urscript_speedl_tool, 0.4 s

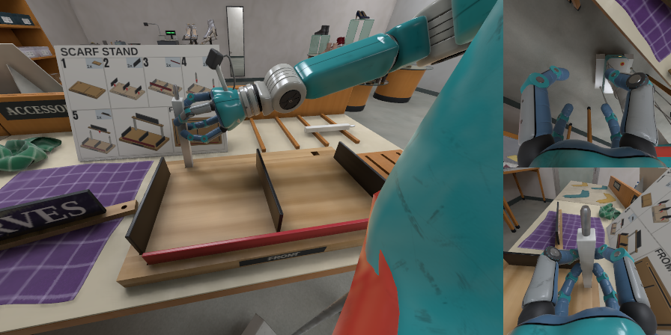R -139 142 325, -95 28 -13, 6 59 80, 22, tips 0 -17 121, 17 0 121, 0 18 123, -18 0 122. L -447 52 -126, 0 100 0, -5 0 100, 70, tips 0 42 123, 42 0 123, 0 -42 123, -42 0 123. Base. Head -48 38. Camera 284, 0 62 79, 100 0 0

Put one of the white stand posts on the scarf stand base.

speedl(in_tool([0.007, 0.017, 0.019, -0.05, -0.10, 0.11]), a=5) # right
rq_move(241) # right
set_thumb([0.000, 0.000, 0.000]) # right
set_index([0.002, 0.000, 0.000]) # right
set_middle([0.000, 0.000, -0.002]) # right
set_ring([0.000, 0.000, 0.000]) # right
speedl(in_tool([0.000, 0.000, 0.000, 0.00, 0.00, 0.00]), a=5) # left
rq_move(114) # left
set_thumb([0.000, 0.000, 0.000]) # left
set_index([0.000, 0.000, 0.000]) # left
set_middle([0.000, 0.000, 0.000]) # left
set_ring([0.000, 0.000, 0.000]) # left
set_base([0.000, 0.000, 0.000])
set_head([0.00, 0.00])
